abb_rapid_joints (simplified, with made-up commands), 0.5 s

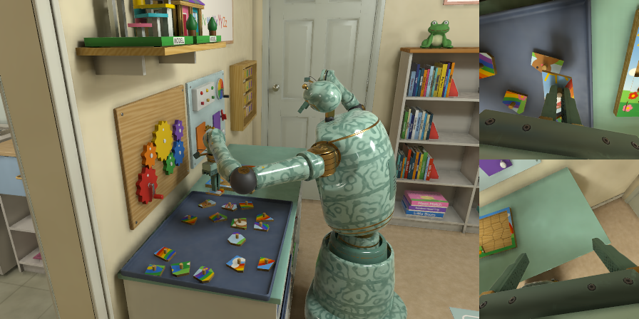R joints 100 95 -22 131 157 -132 88, 391 -397 298, 56 0 -83, 0 -100 0, 110. L joints 102 54 -70 102 136 -132 84, 561 297 83, -1 2 -100, -19 -98 -2, 9. Torso joints 129. Base. Camera -98 1433 686, 41 -85 -34, -90 -43 -1
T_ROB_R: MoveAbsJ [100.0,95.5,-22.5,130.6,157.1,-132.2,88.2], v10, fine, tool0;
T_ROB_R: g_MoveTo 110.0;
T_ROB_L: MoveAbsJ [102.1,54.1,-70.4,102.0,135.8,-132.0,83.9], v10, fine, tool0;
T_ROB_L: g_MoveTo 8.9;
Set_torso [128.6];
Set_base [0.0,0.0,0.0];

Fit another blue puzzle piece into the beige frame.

T_ROB_R: MoveAbsJ [100.1,95.5,-22.5,130.6,157.1,-132.2,88.1], v10, fine, tool0;
T_ROB_L: MoveAbsJ [104.9,34.2,-74.1,93.8,133.2,-130.9,95.4], v300, fine, tool0;
T_ROB_L: g_MoveTo 0.2;
Set_base [0.3,-0.1,0.0];
